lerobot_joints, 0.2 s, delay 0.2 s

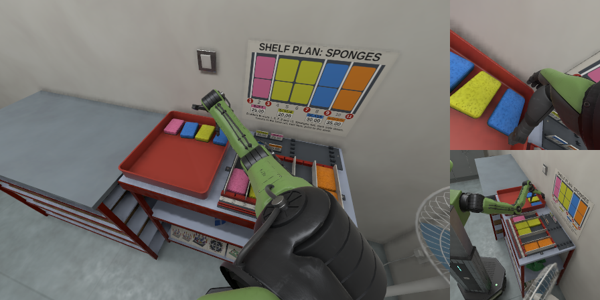R joints 36 39 70 -87 48, 559 -565 91, -4 -6 -100, 39 -92 4, 96, tips 15 -19 119, 21 113 120, 4 114 121, -12 114 118. Torso joints 716. Base. Head -49 46. Camera 103 -62 617, 46 -52 -72, -75 -66 0
{"j1.pos": 36.4, "j2.pos": 39.1, "j3.pos": 69.9, "j4.pos": -87.4, "j5.pos": 47.5, "grip.pos": 100, "thumb_x.pos": 15.2, "thumb_y.pos": -19.1, "thumb_z.pos": 119.0, "index_x.pos": 21.1, "index_y.pos": 113.4, "index_z.pos": 119.7, "middle_x.pos": 4.0, "middle_y.pos": 114.2, "middle_z.pos": 120.6, "ring_x.pos": -12.0, "ring_y.pos": 114.2, "ring_z.pos": 117.8, "t1.pos": 715.7, "forward.pos": 0.0, "left.pos": 0.0, "turn_left.pos": 0.0, "pan.pos": -48.8, "tilt.pos": 45.7}

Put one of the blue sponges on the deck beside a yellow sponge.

{"j1.pos": 35.5, "j2.pos": 39.5, "j3.pos": 69.1, "j4.pos": -85.9, "j5.pos": 48.5, "grip.pos": 100, "thumb_x.pos": 15.7, "thumb_y.pos": -19.9, "thumb_z.pos": 118.8, "index_x.pos": 21.1, "index_y.pos": 112.7, "index_z.pos": 120.1, "middle_x.pos": 4.0, "middle_y.pos": 114.0, "middle_z.pos": 120.5, "ring_x.pos": -12.1, "ring_y.pos": 114.1, "ring_z.pos": 117.9, "t1.pos": 715.7, "forward.pos": 0.3, "left.pos": 0.0, "turn_left.pos": 0.0, "pan.pos": -48.7, "tilt.pos": 45.7}
